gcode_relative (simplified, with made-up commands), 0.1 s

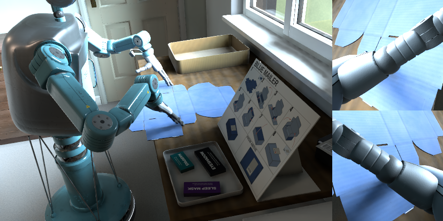R 417 -194 774, -29 -17 -94, 82 47 -34, 96, tips 122 2 32, 26 144 97, 4 156 99. L 417 279 775, -28 16 -95, -82 46 32, 96, tips 122 -1 32, 27 -143 96, 2 -152 104. Base. Camera 415 -1221 1457, 3 86 -50, 99 -10 -10

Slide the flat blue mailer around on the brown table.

T1 G91 G1 X2.0 Y0.2 Z5.0
T2 G91 G1 X-0.1 Y0.9 Z6.0 A-0.4 B-0.1 C-0.5 S96.0
